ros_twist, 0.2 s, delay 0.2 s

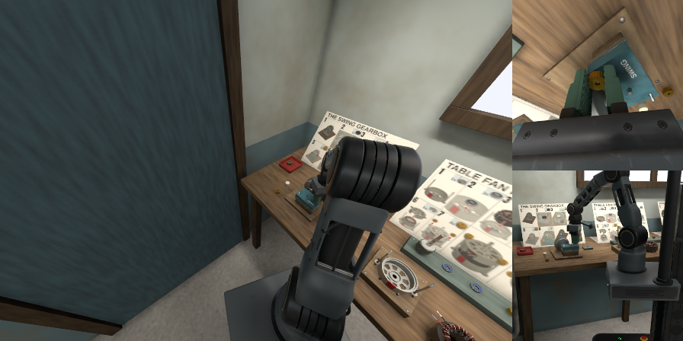R 360 -244 90, 0 0 -100, 15 99 0, 19. Base. Camera 19 141 650, 70 -22 -68, -30 -95 0

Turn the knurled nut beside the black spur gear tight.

twist: {linear: {x: 0.000, y: 0.000, z: 0.000}, angular: {x: 0.01, y: 0.00, z: -0.01}}
gripper: {position: 0.031}
cmd_vel: {linear: {x: 0.000, y: 0.000}, angular: {z: 0.00}}
